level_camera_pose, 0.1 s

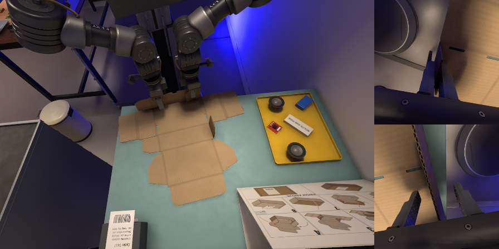R -173 628 480, 1 100 -1, -22 1 98, 57. L -32 630 509, 0 100 -1, 23 -1 -97, 8. Base. Camera 1522, -8 87 49, 100 9 0
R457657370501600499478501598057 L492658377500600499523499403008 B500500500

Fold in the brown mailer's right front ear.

R456657370 L492658377500600500523500403000
